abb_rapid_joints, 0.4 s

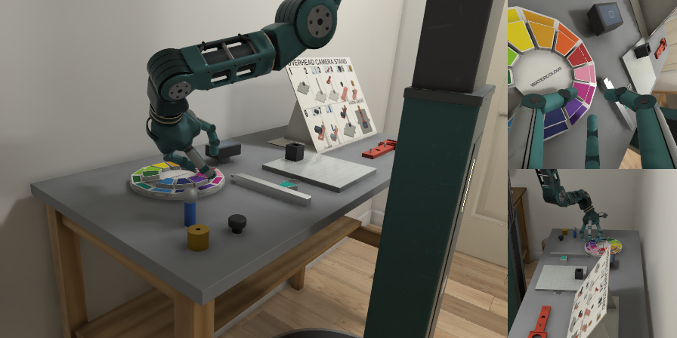R joints -61 12 65 -40 -82 -149, 300 170 63, -6 -69 -72, -90 -28 34, 49, tips 0 -35 152, 25 15 151, -30 17 153. Torso joints 840. Base. Camera -220 762 317, 53 -79 -32, -82 -57 5
MoveAbsJ [-61.2,12.0,64.7,-39.9,-82.4,-149.2], vmax, fine, tool0;
g_MoveTo 48.9;
Set_thumb [0.0,-34.7,152.3];
Set_index [25.4,14.7,151.2];
Set_middle [-29.5,17.0,152.6];
Set_torso [840.4];
Set_base [0.0,0.0,0.0];

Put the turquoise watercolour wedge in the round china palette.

MoveAbsJ [-66.2,-7.9,93.1,-36.5,-85.7,-146.6], vmax, fine, tool0;
g_MoveTo 52.2;
Set_thumb [0.0,-35.3,152.3];
Set_index [29.7,17.4,152.5];
Set_middle [-30.3,17.7,152.6];
Set_base [-0.1,0.0,0.0];
